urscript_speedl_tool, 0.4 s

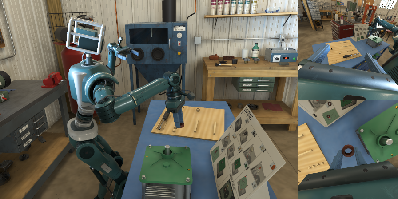R 120 478 902, 17 98 -8, -43 0 -90, 36. L -137 291 1576, 72 24 -65, -69 12 -72, 110. Base. Camera 682, -1 37 93, 100 4 0

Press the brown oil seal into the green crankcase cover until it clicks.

speedl(in_tool([-0.017, 0.233, -0.002, 0.01, -0.36, -0.03]), a=5) # right
rq_move(255) # right
speedl(in_tool([0.000, 0.000, 0.000, 0.00, 0.00, 0.00]), a=5) # left
rq_move(0) # left
set_base([0.000, 0.000, 0.000])
